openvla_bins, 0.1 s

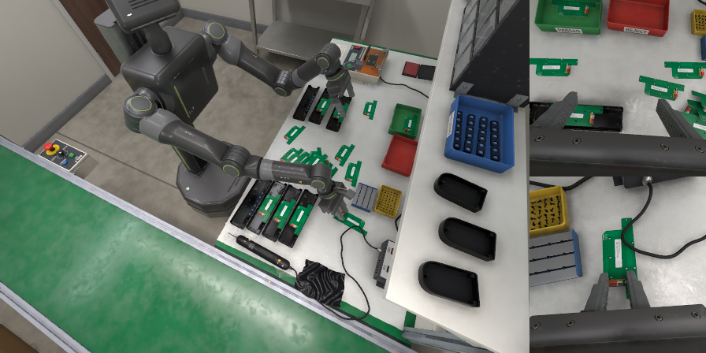R 287 136 874, 53 65 54, -54 75 -38, 24. L 330 -291 950, 52 60 60, -44 80 -42, 110. Camera 1623, -6 -48 -87

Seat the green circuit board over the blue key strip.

125 125 128 128 128 128 0 128 128 128 128 128 128 255
